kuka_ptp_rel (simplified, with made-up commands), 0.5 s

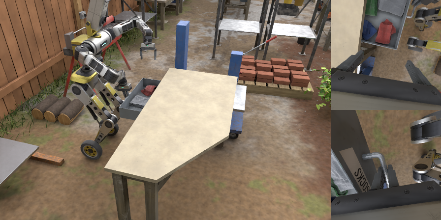R joints 73 23 -119 118 -133 72 20, 298 -63 666, 19 0 -98, -98 1 -19, 12. L joints 111 63 -107 119 103 -75 -37, 393 214 912, 7 -21 -98, -100 0 -7, 110. Torso joints 325. Base. Camera 1097 -1768 1803, -22 80 -56, 96 27 1

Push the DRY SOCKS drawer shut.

R: PTP_REL {A1 0.98, A2 -0.19, A3 0.40, A4 -6.00, A5 -5.19, A6 -1.94, A7 -2.15}
R: GRIP(0.2)
